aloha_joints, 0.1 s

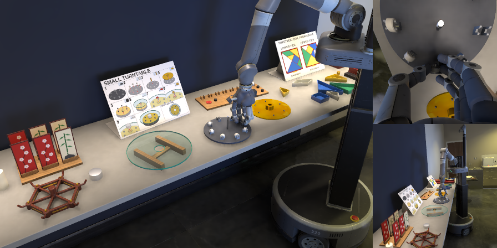R joints -37 58 2 107 -11 18 82, 448 305 44, 1 0 -100, 74 -67 0, 19, tips 0 -21 175, 30 15 177, 0 21 178, -30 14 176. Torso joints 951. Base. Camera 79 1804 972, 35 -77 -53, -92 -40 -4
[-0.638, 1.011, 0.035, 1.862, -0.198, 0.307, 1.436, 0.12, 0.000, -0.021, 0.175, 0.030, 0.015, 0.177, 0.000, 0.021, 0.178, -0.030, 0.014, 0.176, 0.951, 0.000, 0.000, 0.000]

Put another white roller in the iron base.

[-0.639, 1.016, 0.033, 1.858, -0.193, 0.306, 1.441, 0.02, 0.000, -0.014, 0.173, 0.030, 0.015, 0.177, 0.000, 0.011, 0.175, -0.030, 0.014, 0.176, 0.951, 0.000, 0.000, 0.000]
